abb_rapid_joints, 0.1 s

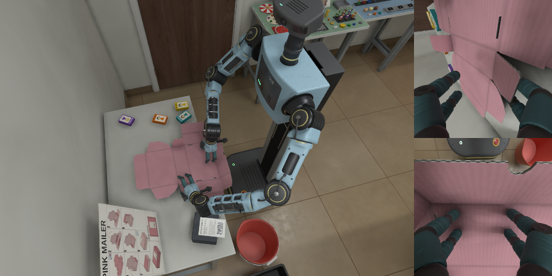R joints 42 10 -83 85 37 -82 -14, 381 27 816, 12 0 -99, 1 100 0, 72, tips 18 -44 131, 19 44 131, -19 44 131, -19 -44 131. L joints 39 44 -61 65 121 -49 -104, 543 186 870, 25 -75 -61, 6 64 -76, 72, tips 19 44 131, 19 -43 131, -19 -44 131, -19 44 131. Torso joints 802. Base. Camera 542 646 2016, -13 -51 -85, -97 26 -1
T_ROB_R: MoveAbsJ [42.3,10.5,-83.2,85.4,37.0,-81.8,-14.0], vmax, fine, tool0;
T_ROB_R: g_MoveTo 72.2;
T_ROB_R: Set_thumb [18.3,-44.0,131.4];
T_ROB_R: Set_index [18.6,44.4,131.3];
T_ROB_R: Set_middle [-18.6,43.5,131.0];
T_ROB_R: Set_ring [-18.6,-44.4,131.0];
T_ROB_L: MoveAbsJ [39.4,43.9,-61.0,64.7,121.0,-48.7,-103.5], vmax, fine, tool0;
T_ROB_L: g_MoveTo 71.6;
T_ROB_L: Set_thumb [18.6,44.3,131.1];
T_ROB_L: Set_index [18.6,-43.4,130.9];
T_ROB_L: Set_middle [-18.6,-43.6,131.0];
T_ROB_L: Set_ring [-18.6,43.5,131.4];
Set_torso [802.3];
Set_base [0.0,0.0,0.0];

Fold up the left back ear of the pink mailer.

T_ROB_R: MoveAbsJ [43.0,8.0,-80.6,78.3,44.2,-82.4,-20.0], vmax, fine, tool0;
T_ROB_R: g_MoveTo 73.9;
T_ROB_R: Set_thumb [19.4,-43.9,131.4];
T_ROB_R: Set_index [18.6,46.1,131.3];
T_ROB_R: Set_middle [-18.6,45.1,131.3];
T_ROB_R: Set_ring [-18.6,-43.5,131.7];
T_ROB_L: MoveAbsJ [43.6,42.2,-63.7,65.5,117.6,-51.5,-96.8], vmax, fine, tool0;
T_ROB_L: g_MoveTo 70.8;
T_ROB_L: Set_thumb [18.6,43.8,131.2];
T_ROB_L: Set_index [18.6,-44.5,131.2];
T_ROB_L: Set_middle [-18.6,-43.6,131.2];
T_ROB_L: Set_ring [-18.6,44.5,131.6];
Set_base [-0.1,0.0,0.0];
